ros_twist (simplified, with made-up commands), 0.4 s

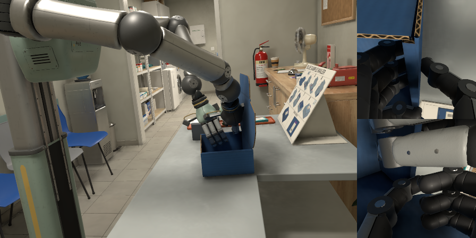R 605 112 89, 5 68 -73, -26 71 65, 0, tips 0 2 144, 23 11 108, 0 11 108, -23 11 108. L 549 111 47, 38 -8 -92, -1 100 -9, 5, tips 0 12 144, 23 -12 144, 0 -11 146, -23 -9 145. Base. Camera 604 -986 393, -18 96 -22, 98 16 -10

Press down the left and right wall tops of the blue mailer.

right_twist: {linear: {x: 0.001, y: 0.003, z: 0.027}, angular: {x: 0.00, y: 0.00, z: 0.00}}
right_gripper: {position: 0.027}
right_thumb: {thumb_x: 0.000, thumb_y: -0.003, thumb_z: 0.000}
right_index: {index_x: 0.000, index_y: 0.000, index_z: 0.000}
right_middle: {middle_x: 0.000, middle_y: 0.000, middle_z: 0.000}
right_ring: {ring_x: 0.000, ring_y: 0.000, ring_z: 0.000}
left_twist: {linear: {x: 0.000, y: 0.000, z: 0.000}, angular: {x: 0.00, y: 0.00, z: 0.00}}
left_gripper: {position: 0.000}
left_thumb: {thumb_x: 0.000, thumb_y: 0.000, thumb_z: 0.000}
left_index: {index_x: 0.000, index_y: 0.000, index_z: 0.000}
left_middle: {middle_x: 0.000, middle_y: 0.000, middle_z: 0.000}
left_ring: {ring_x: 0.000, ring_y: 0.000, ring_z: 0.000}
cmd_vel: {linear: {x: 0.000, y: 0.000}, angular: {z: 0.000}}
